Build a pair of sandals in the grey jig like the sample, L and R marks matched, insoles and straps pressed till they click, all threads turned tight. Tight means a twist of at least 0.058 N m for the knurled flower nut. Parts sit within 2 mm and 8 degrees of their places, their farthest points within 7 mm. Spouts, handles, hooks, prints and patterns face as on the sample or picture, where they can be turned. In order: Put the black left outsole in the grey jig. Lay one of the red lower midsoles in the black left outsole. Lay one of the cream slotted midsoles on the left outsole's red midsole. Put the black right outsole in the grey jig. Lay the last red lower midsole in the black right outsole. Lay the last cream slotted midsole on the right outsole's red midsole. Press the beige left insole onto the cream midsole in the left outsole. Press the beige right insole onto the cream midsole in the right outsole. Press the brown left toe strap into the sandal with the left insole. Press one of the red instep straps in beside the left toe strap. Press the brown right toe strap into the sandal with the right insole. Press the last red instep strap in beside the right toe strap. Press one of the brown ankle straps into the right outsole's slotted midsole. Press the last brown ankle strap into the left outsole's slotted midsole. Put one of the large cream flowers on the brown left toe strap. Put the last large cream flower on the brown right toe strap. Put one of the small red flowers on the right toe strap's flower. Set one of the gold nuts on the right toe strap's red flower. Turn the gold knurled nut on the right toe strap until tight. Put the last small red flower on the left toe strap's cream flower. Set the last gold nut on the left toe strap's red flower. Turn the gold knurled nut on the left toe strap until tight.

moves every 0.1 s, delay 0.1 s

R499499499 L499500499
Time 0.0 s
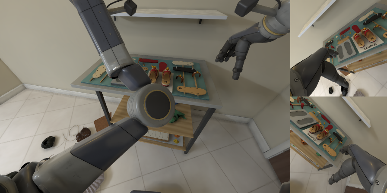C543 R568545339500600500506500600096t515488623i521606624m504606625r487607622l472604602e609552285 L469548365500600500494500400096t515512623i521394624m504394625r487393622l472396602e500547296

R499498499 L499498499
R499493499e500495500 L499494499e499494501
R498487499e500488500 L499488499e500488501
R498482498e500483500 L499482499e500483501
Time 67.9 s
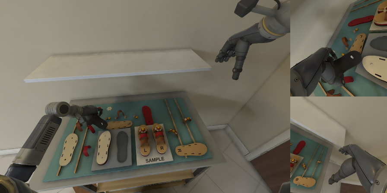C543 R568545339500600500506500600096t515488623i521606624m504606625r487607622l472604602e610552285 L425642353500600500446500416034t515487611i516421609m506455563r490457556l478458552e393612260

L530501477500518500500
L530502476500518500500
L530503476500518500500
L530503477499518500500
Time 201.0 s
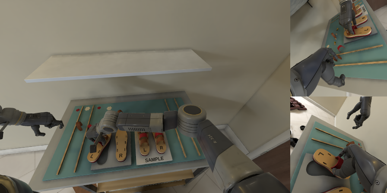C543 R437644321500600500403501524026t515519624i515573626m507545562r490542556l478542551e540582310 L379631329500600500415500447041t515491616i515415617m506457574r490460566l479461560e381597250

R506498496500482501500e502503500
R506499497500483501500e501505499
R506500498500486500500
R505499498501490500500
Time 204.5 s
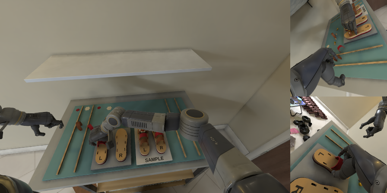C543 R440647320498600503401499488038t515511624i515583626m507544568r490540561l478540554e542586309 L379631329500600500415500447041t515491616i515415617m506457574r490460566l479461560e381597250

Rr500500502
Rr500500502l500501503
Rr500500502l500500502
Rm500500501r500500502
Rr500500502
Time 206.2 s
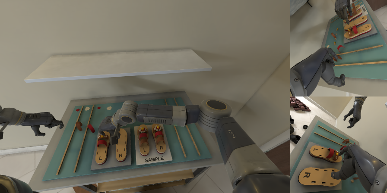C543 R455633325499600504403498523044t515507624i515587626m507544574r490540566l479539560e558578312 L379631329500600500415500447041t515491616i515415617m506457574r490460566l479461560e381597250

R528497509500519500500
R528498508500519500500
R528498508499518500500
R529498509499518500500
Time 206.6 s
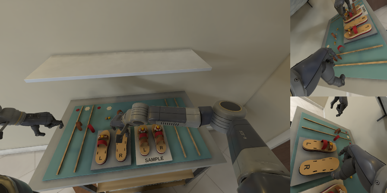C543 R467632329499600503413498549044t515507624i515587626m507544574r490540566l479539560e568577310 L378631329500600500415500447041t515491616i515415617m506457574r490460566l479461560e381597250

R529498509500518500500e518501494
R528498509500518500500e517501494
R528498509500519500500e515502494
R528498509500519500500e514503494
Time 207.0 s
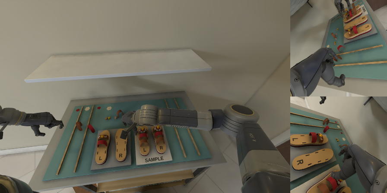C543 R480632334499600503430498571044t515507624i515587626m507544574r490540566l479539560e577579307 L378631329500600500415500447041t515491616i515415617m506457574r490460566l479461560e381597250

R528498508499518500500e513502494
R528499509499518500500e512502494
R529499509500518500500
R529500508500518500500
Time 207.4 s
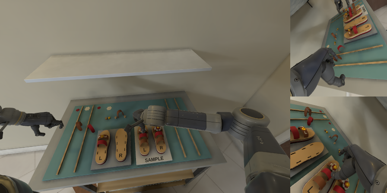C543 R492631338499600502452498588044t515507624i515587626m507544574r490540566l479539560e583580304 L378631329500600500415500447041t515491616i515415617m506457574r490460566l479461560e381597250

R528500509500518500500
R528500509500518500500
R528500509500519500500e507502495
R529500509500519500500e507499496
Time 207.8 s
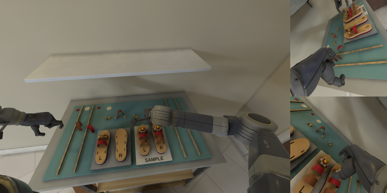C543 R504631342499600502478498598044t515507624i515587626m507544574r490540566l479539560e588582301 L378631329500600500415500447041t515491616i515415617m506457574r490460566l479461560e380597250

R529500509500518499500
R529500509499518499500
R528500509499518500500
R528500509500518500500
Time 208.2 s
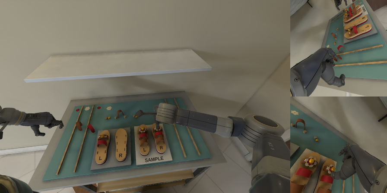C543 R516631346500600501506499600044t515507624i515587626m507544574r490540566l479539560e591583299 L378631329500600500415500447041t515491616i515415617m506457574r490460566l479461560e380597250

R528501509500518500500e503501497
R529502509500519500500e504500497
R529503508500519500500e503502497
R528504508500518500500e502504497
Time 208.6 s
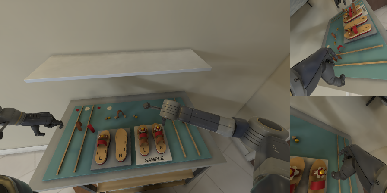C543 R528632350500600501534499594044t515507624i515587626m507544574r490540566l479539560e593584297 L378631329500600500415500447041t515491616i515415617m506457574r490460566l479461560e380597250

R528505509500518500500e501504497
R529506510500518500500e501504497
R529507509500518500500e500504498
R528507508500518500500
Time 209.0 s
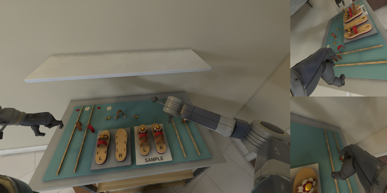C543 R540635355499600500558500582044t515507624i515587626m507544574r490540566l479539560e594586295 L378631329500600500415500447041t515491616i515415617m506457574r490460566l479461560e380597250

R528506509500518499500
R528506509500519499500
R528506509500519500500
R528507509500518500500e498501501
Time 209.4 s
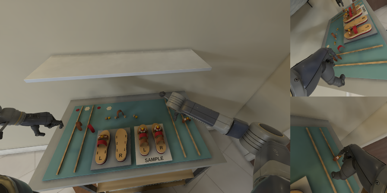C543 R552638359500600500578500562044t515507624i515587626m507544574r490540566l479539560e594588294 L378631329500600500415500447041t515491616i515415617m506457574r490460566l479461560e380597250

R528507508500518500500e497500502
R527507508500517500500e496501502
R524508507500515500500e496502502
R519509505500512500500
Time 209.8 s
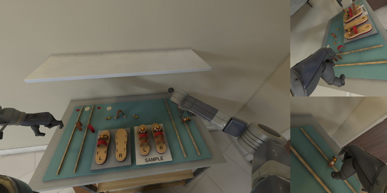C543 R564641363500600500592501540044t515507624i515587626m507544574r490540566l479539560e593589295 L378631329500600500415500447041t515491616i515415617m506457574r490460566l479461560e380597250

R513508503500508500500
R507507502500504499500
R503504500
hold
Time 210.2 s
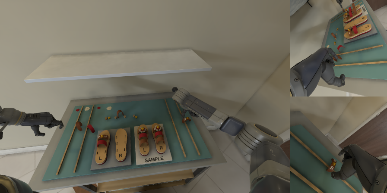C543 R569645364500600499596500530044t515507624i515587626m507544574r490540566l479539560e591590295 L378631329500600500415500447041t515491616i515415617m506457574r490460566l479461560e380597250

hold
hold
R501500499
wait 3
R500503499
R500507499501500501500
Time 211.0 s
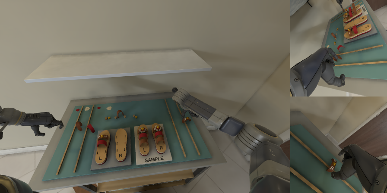C543 R569645364500600499595500530044t515507624i515587626m507544574r490540566l479539560e591590295 L378631329500600500415500447041t515491616i515415617m506457574r490460566l479461560e380597250

R500512499
R501516499
R501517499
R501516498t500505500i500498500
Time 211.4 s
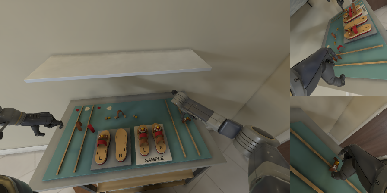C543 R568651364500600500595500530044t515507624i515587626m507544574r490540566l479539560e591592294 L378631329500600500415500447041t515491616i515415617m506457574r490460566l479461560e380597250

R501511499i500497500
R501506499501501500500t500505500
Rt500504500i500497500
Ri500497500
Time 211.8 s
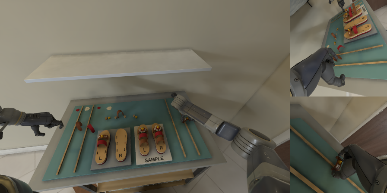C543 R569655364500600501596500529037t515512624i515584626m507544574r490540566l479539560e590595293 L378631329500600500415500447041t515491616i515415617m506457574r490460566l479461560e380597250

Rt500503500i500497500
Rt501503500i500496500
Rt501503500i500495500
Rt501500500i500499500
Rt500507499i501493499m500500499r500500499l500500499
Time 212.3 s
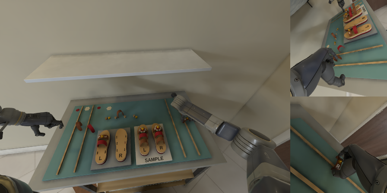C543 R568655364500600501596500529033t515515624i515580626m507544574r490540566l479539560e589595293 L378631329500600500415500447041t515491616i515415617m506457574r490460566l479461560e380597250

Rt500515498i501486498m500500497r500500497l501500497
Rt501519497i502482497
Rt501518497m500500497r500500497l501501497
Rt501520496i502481496m500500497r500500497l501501497
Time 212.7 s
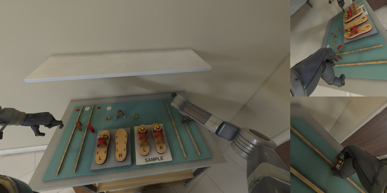C543 R568655364500600501596500529030t515516624i515579626m507544572r490540563l479539557e589595293 L378631329500600500415500447041t515491616i515415617m506457574r490460566l479461560e380597250

Rm500500497
Rm500500497r500500497l500500498
Rm500500497l500500498
R501498499m500500497r500501497l500500498
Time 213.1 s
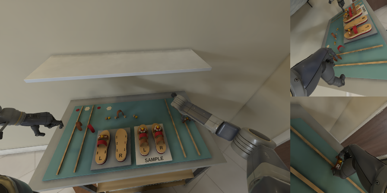C543 R568655364500600501596500529030t515517624i515579625m507544568r490540560l479540554e589595293 L378631329500600500415500447041t515491616i515415617m506457574r490460566l479461560e380597250

R500496499500499500500e501495502
R499491498500498500500m500500497l500501499
R497487497500497500500
R492485496500493500500m500501498r500501499l500501499
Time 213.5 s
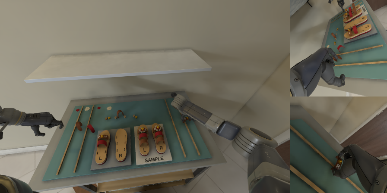C543 R568654364500600500595500530030t515517624i515579625m507544565r490541557l479540552e590594294 L378631329500600500415500447041t515491616i515415617m506457574r490460566l479461560e380597250

R487484495500489500500
R483485494500486500500
R480487492500483500500r499501499l500501499
R479489492500482500500e507493499
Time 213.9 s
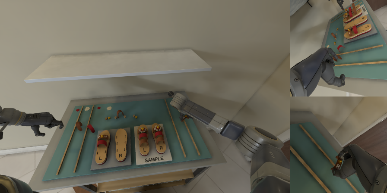C543 R563647363500600500590500544030t515517624i515579625m507545563r490542557l478541551e592592293 L378631329500600500415500447041t515491616i515415617m506457574r490460566l479461560e380597250

R478489492500482501500
R478489492500482501500
R478489492499482500500
R479489492500482500500
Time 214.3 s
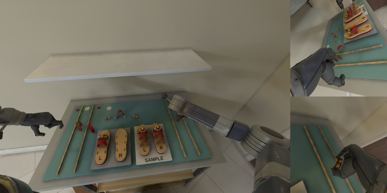C543 R553642360499600501574500567030t515517624i515579625m507545563r490542556l478542551e595589292 L378631329500600500415500447041t515491616i515415617m506457574r490460566l479461560e380597250

R478488492500481501500e504492500
R479488492500481500500e504491501
R479489492500482500500e503492502
R478489491500482501500e502493502
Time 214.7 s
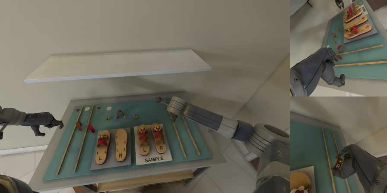C543 R543638357500600500553500585030t515517624i515579625m507545563r490542556l478542551e597586293 L378631329500600500415500447041t515491616i515415617m506457574r490460566l479461560e380597250

R478488492500482501500
R479488492500482500500
R478489492500482500500
R478490492500482501500
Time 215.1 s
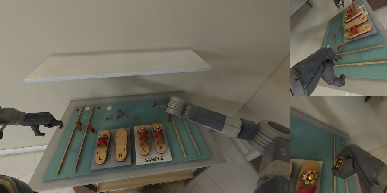C543 R533632353500600500528500596030t515517624i515579625m507545563r490542556l478542551e597583294 L378631329500600500415500447041t515491616i515415617m506457574r490460566l479461560e380597250

R478491492500481501500e500491503
R479492492500481501500
R479495491500482500500
R478497492500482500500
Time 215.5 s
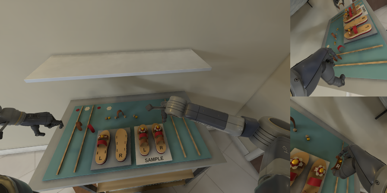C543 R523629350500600500500500600030t515517624i515579625m507545563r490542556l478542551e598580295 L378631329500600500415500447041t515491616i515415617m506457574r490460566l479461560e380597250

R478499492500482501500
R479499492500482501500
R479499492500482500500e496496505
R479499492500482500500e495494506
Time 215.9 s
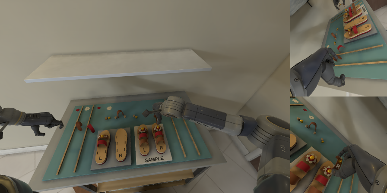C543 R513628347500600500473500596030t515517624i515579625m507545563r490542556l478542551e596580296 L378631329500600500415500447041t515491616i515415617m506457574r490460566l479461560e380597250

R478500492500482501500e493496506
R478500492500481501500
R479499492500481500500
R479499492500482500500
